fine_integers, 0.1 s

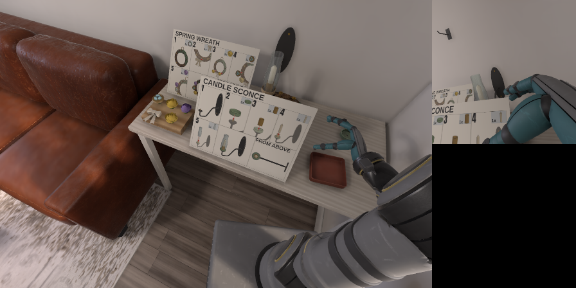R 402 -91 288, 50 77 -39, 87 -42 26, 81, tips 13 -10 103, 18 89 104, 3 90 105. Base. Camera 11 167 741, 57 7 -82, 12 -99 0
40222,-9143,28840,-18737,-14050,-14465,8060,1258,-1032,10331,1784,8896,10429,337,8961,10529,0,0,0

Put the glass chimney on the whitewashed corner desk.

40168,-9211,31132,-18737,-14047,-14469,8060,1258,-1031,10331,1784,8896,10429,337,8960,10529,0,0,0
